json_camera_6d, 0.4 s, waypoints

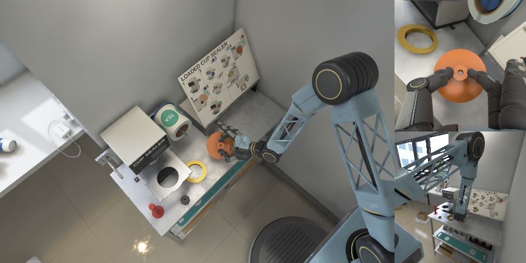R 121 70 1279, -69 -3 72, 5 -100 2, 28, tips 0 -27 174, 30 108 171, 0 25 177, -30 95 176. Base. Camera 1281, -7 -45 -89
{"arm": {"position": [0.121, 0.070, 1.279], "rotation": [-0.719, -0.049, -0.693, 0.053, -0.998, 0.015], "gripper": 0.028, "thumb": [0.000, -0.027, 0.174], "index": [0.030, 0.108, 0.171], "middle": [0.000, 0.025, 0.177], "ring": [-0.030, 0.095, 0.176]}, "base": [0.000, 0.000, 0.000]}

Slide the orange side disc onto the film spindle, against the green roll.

{"arm": {"position": [0.095, 0.071, 1.252], "rotation": [-0.616, 0.232, -0.753, -0.067, -0.968, -0.244], "gripper": 0.013, "thumb": [0.000, 0.007, 0.159], "index": [0.030, 0.107, 0.171], "middle": [0.000, -0.026, 0.147], "ring": [-0.030, 0.094, 0.176]}, "base": [0.000, 0.000, 0.000]}
